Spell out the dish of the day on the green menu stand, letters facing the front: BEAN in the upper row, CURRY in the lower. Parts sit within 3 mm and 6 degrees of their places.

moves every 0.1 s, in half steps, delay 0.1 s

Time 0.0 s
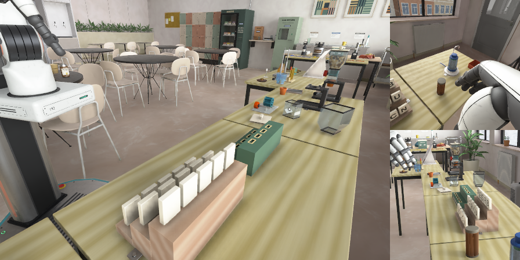C525 R408511375542590486480494402136t521485675i530648677m506649678r482650673l460647646e308438484

hold
B505498500
B515494500
B524490500
B524490500
B514494500
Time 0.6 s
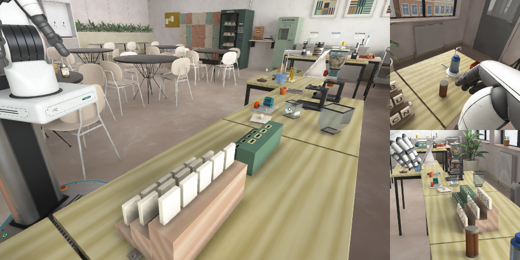C525 R414511370542590486480494402136t521484675i530648677m506649678r482650673l460647646e312438480

hold
hold
hold
hold
hold
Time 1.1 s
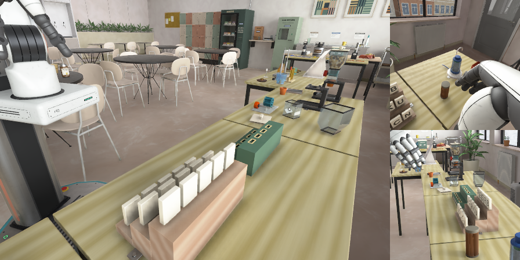C525 R416511369542590486480494402136t521484675i530648677m506649678r482650673l460647646e315438478

hold
Ri501500500r500493501l500499500
Ri502500500m501500500r500461498l502479508
Ri503500500m503500500r502417467l507436502
Rr503422431l510414467
Rm502500500r502460429l506439435
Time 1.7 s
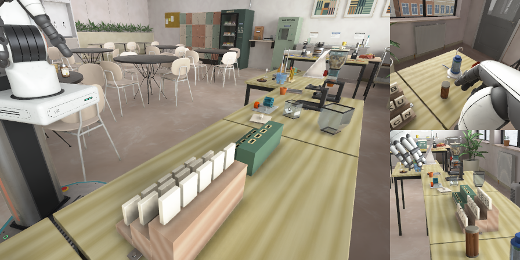C525 R416511369542590486480494402136t521485675i532648677m507649678r483597665l463615655e316438478

Rr501493461l502480444
Rr501500489l500500474
Rr501500497l501500495
R505500497500498502500t500504501i501493501m500496500l501501497
R514504490499494504500t500510501i501487501m500490500
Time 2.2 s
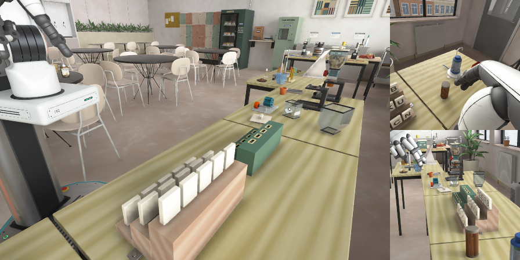C525 R416511369542590486480494402136t521484675i533648677m509649678r486557595l469554587e316438478

R525506481497488506500t500511501i500487500m500488500
R536510473495484507500t500513500i500489500m500488500
R545512468495480509500t500512500i500488500m500488500
R554514463492474511500t500512500i500488500m500488500
R554516463490472511500t500513500i500488500m500488500
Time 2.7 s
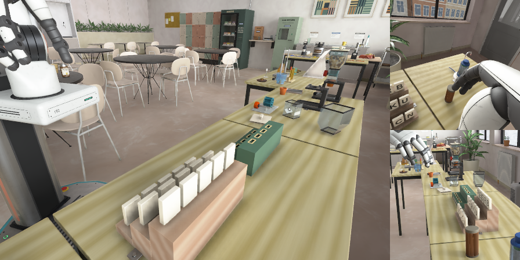C525 R423513363537592489493491401106t522502677i534628678m509632678r486557594l470556585e324432471

R551516465489472508500t500512500i500488500m500488500
R549514469487472506500t500511500i500488500m500488500
R544516472487472506500t500510500i500488500m500488500
R540516475485472506500t500510500i500488500m500488500
R535514481485472504500t500509500i500494500m500488500
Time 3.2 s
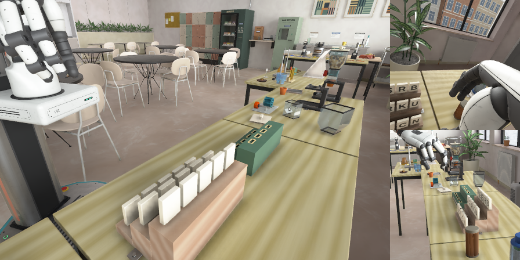C525 R436518355531594489519483403071t522519677i534609678m509613678r486557594l470556585e338426459

R528514486485472504500t500509500i500495500m500494500
R521514491485472504500t500509500i500496500m500495500
R517516496486472502500t500502499m500497499r500500499l500500499
R512516502484472502500t500499500m500499500r499500500
R507516505484472502500t500501500i500499500m500499500
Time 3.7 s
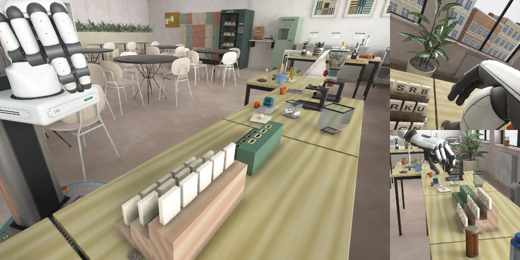C525 R445523351529595484547472417043t522534676i534597678m509599678r486557594l470556585e345425453

R503516510484472502500t500511499i499495499m500496499r500501498l501500498
R500518514484474502500t500503500i500501500m500498500r501500500l501500500
R498514514486476502500i500502500r500500501
R496514514488480500500m500501501
R496512512492486501500
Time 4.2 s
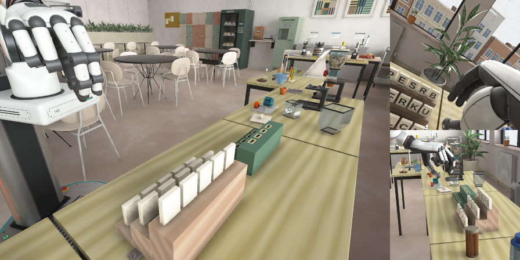C525 R446528353531592477568462437038t521537676i533597678m509597678r486557593l470556584e347424451

R497510510494490501500
hold
hold
hold
R516506488
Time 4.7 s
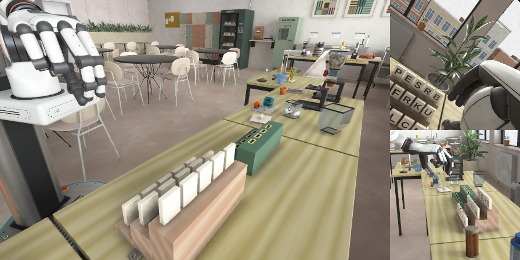C525 R446530355532591475573459445040t521536676i533597678m509597678r486557594l470556584e347424451

R534514475
R552524459
R566528449498500498500
R575532440497498495500
R577534438
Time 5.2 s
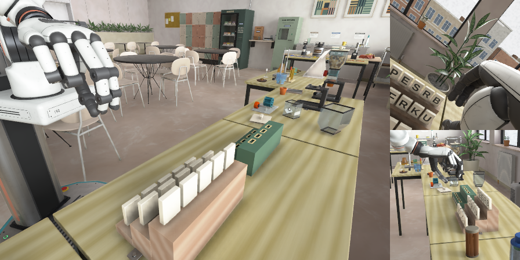C525 R455533348532592475573460444040t521536676i533597678m509597678r486557594l470556584e358425438

R577534438497500493500
R579532439495500493500
R577536438495500493500
R575540442495500493500
R564548448495500495500
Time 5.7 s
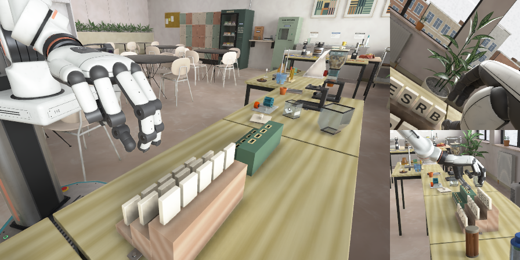C525 R479544329535590474572456446040t521536676i533597678m509597678r486557594l470556584e377433417

R552552459
R532546474
R516536488
R504518499
R500504502
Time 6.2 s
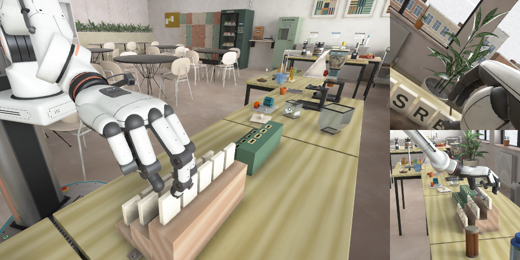C525 R491558319537589473571454447040t521536676i533597678m509597678r486557594l470556584e390444405

hold
hold
hold
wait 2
R496496501
hold
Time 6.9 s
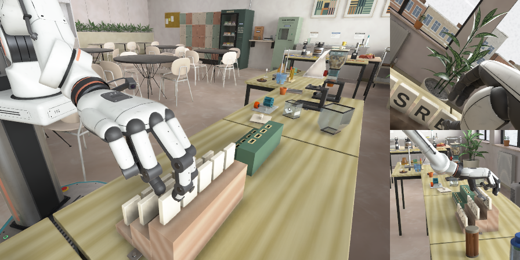C525 R492558319537589472571454447040t521536676i533597678m509597678r486557594l470556584e390445404

R498496502
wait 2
R496510501t500505500i500496500m500495500
R496524501
R496528501t500504500i500496500m500494500
R498520502t500504500i500496500m500495500
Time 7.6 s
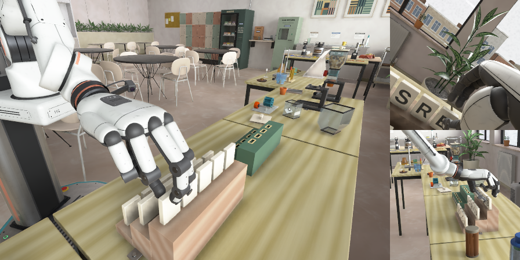C525 R491561320537589472571454447033t522540676i533594678m509593678r486557594l470556584e391446403

R498512502i500496500m500495500
R500504500t500503500i500495500m500494500
Rt500504500i500495500m500494500
R500498500i500495500m500494500
Rt500504500i500495500m500494500
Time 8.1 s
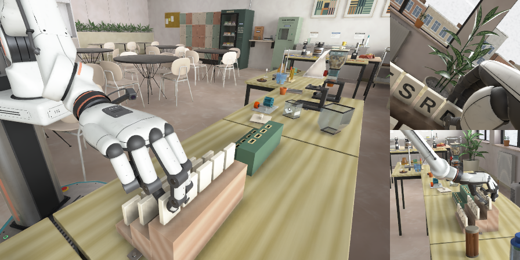C525 R491564319537589472571453447020t522545676i533587678m509584678r486557594l470556584e392448402

R500498500t499504500i500495500m500494500
Rt499499500i500495500m500499499
R500498502i500495500
Rt500506498i500498499m500496498
Rt502518496i499495498m500490497r500501497l500500497
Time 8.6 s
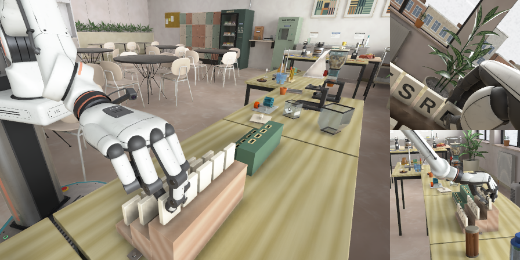C525 R491564319537589472571454447013t521546677i534581678m509580678r486557594l470556584e393448402

Rt503528491i498491496m499486494r500500496l501500496
Rt503530489i497488495m499485493r500500496l501501496
Rm498484492r500500496l501501496
Rr500500496
R500492500r500501496l500501497
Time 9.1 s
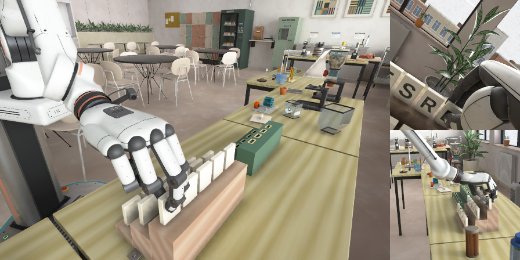C525 R491565319537589473571454447008t521549676i533579677m509578678r486557589l470557579e393448402

R498474500t504528490r500501496l500501497
R496452501498502498500
R486430510m500485493r500501496l500501497
R477420521
R479422535498500498500
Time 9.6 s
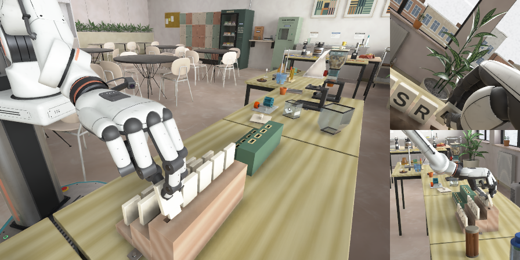C525 R490556320537588472571453447006t522550676i532578677m508576677r486558583l469558575e389443406

R493438550r499502498l500501498
R516460569501500496500
R539476584501500496500
R552492592499498496500
R560502591497498493500
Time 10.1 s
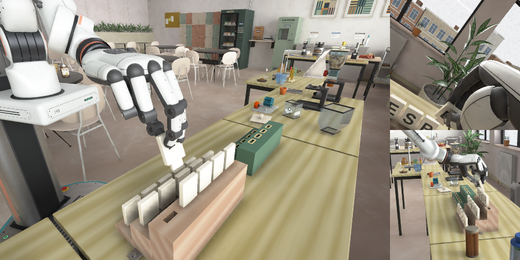C525 R492542335540587471569451447006t522550676i533578677m510576677r486560580l469560572e382434418

R562508590499500492500
R562510590499500492500
R562508588499500494500t501528489m498488494r500501499
R562508590499498494500
R562508590499498492500
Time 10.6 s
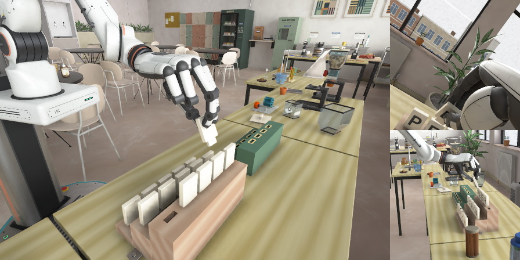C525 R509544360545584470566446448006t522550676i533578677m509576677r486560579l469560572e390436426

R560508587499500492500
R560508587501500494500
R562508590501498494500
R562506588501498494500
R563508586501498494500
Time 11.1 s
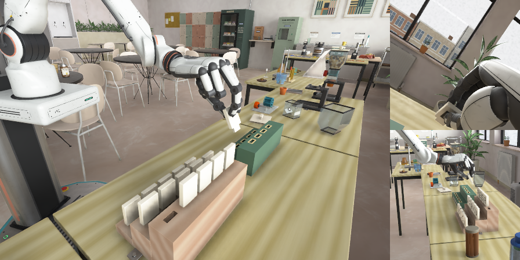C525 R527547384550581469562442448006t522550676i532578677m508576678r486561579l469560572e401440434

R563508586
R560508587503500496500
R562506588
R561506585503498496500
R562506588
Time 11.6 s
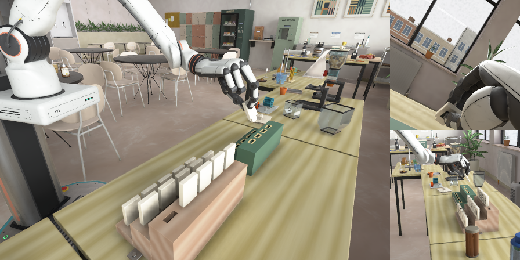C525 R545549408553580470560441447006t522550676i532578677m508576678r486561579l469560572e412448443

R562508588
R561512585
R557518581502498498500
R549526568
R537534552
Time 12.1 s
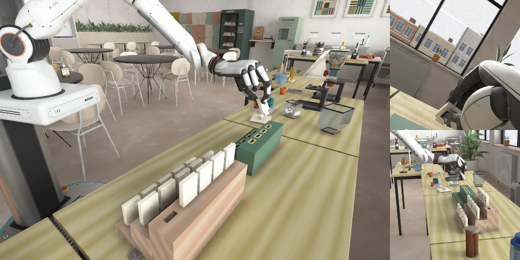C525 R563553432553580472561441447006t522550676i532578677m508576678r486561579l469560572e423461454

R518538527
R505534507t500528489i499489496
R498520498
R496504497500500498500
R496498497
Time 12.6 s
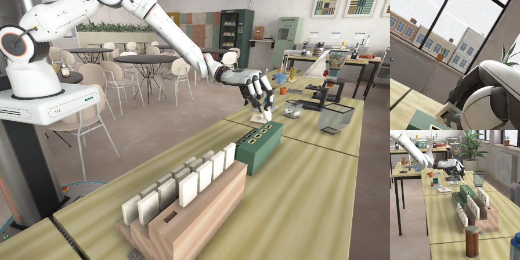C525 R568562440554580472561441447006t521550676i533578677m508576678r486561579l469560572e428470458

hold
hold
hold
R497496495
R497496493
hold
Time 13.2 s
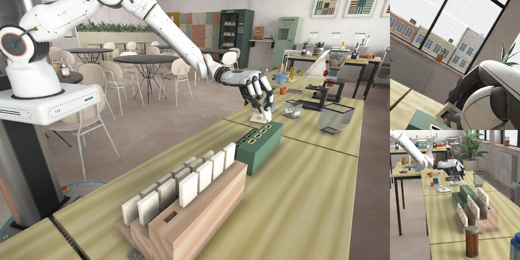C525 R568563439554579472560441447006t521550676i534578677m508576678r486561579l469560572e429470458

hold
hold
R501504496503494505500
R505512493507488509500
R503516490505490509500
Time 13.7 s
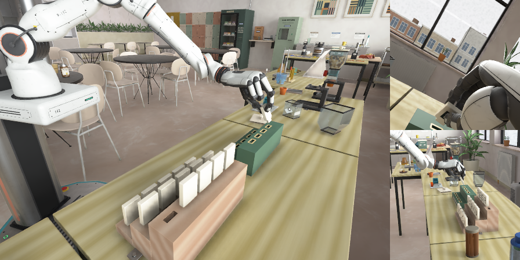C525 R569564439553581475563443448006t521550676i534578677m508576678r486561579l469560572e428470457

R499514494
R494510499
R494506499
R494502497502500502500
R497502495503500508500
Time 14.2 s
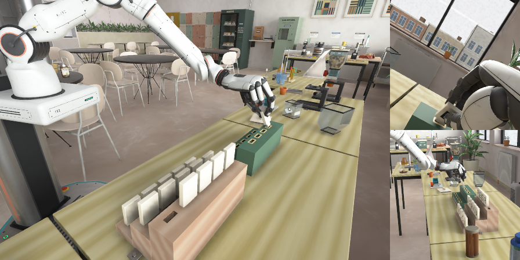C525 R569568438551583478567446449006t521550676i534578677m508576678r486561579l469560572e429471455

R505498493505498519500
R512496490509498525500
R518496490509498525500
R521498493505498523500
R521506495498498512500
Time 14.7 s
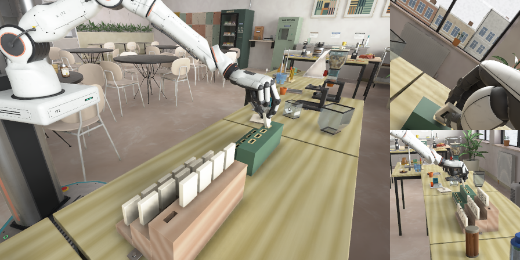C525 R571568437534592483576462447006t521550676i534578677m508577678r486561579l469560572e430472453

R515512496492498501500
R508508497491500495500
R502502498495500495500
hold
R501500496
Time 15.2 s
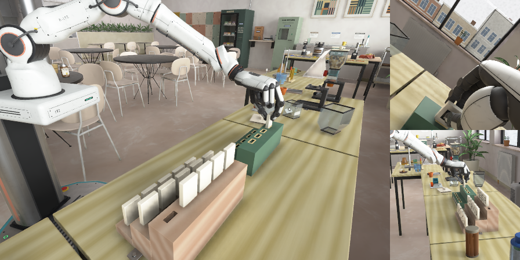C525 R574570436532593480577462449007t521551675i534580678m508578678r486561579l469560572e433478453

Rt500524492m500486494
R501500496499500496500t500512496i499494498m500493497
R498500498t500499500i500501500m499500500
R498500498497500493500m499501500
R498498498495500493500t500499500i500501500m500501499
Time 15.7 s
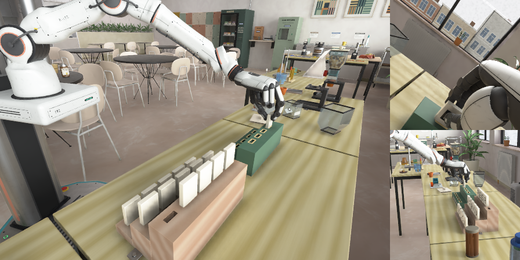C525 R574570436533592479577461449010t521549676i534582678m508579679r486561579l469560572e433478453

R496498499495500493500t500499500i500502500m500502499
R496498499497500493500t500498500i500503500m500503500
R496498499497500493500t500491500i500510499m500513499r500499502l500499502
R496496497497500493500t500483500i499513499m500516499r500497509l501497507
R496484499t500488501i499510500r500498507l501498505
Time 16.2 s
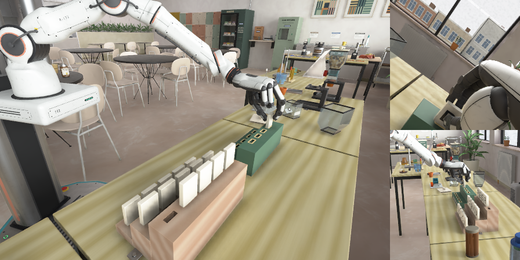C525 R574570436538589475574454451026t521542676i534589678m508589678r486560581l468559573e432477454

R498464498t500497500m500505500l501498507
R495450493t500502500r500498505l501499506
R486454482t500502500l501499506
R471466462500500500500r500499504l501500503
R456478439498500498500r500500503
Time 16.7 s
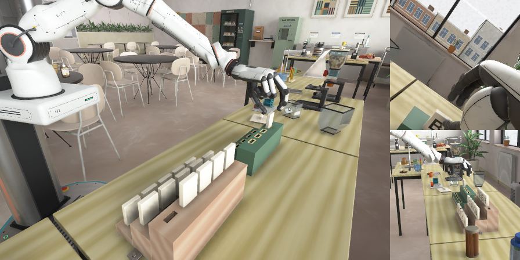C525 R573561433540588475574453451041t521535676i533597678m508598678r486556591l470556584e430472453

R444486423498502498500r500501502
R439490417498502498500
R437490414498502498500
R436490410498502498500
R436490410498504498500
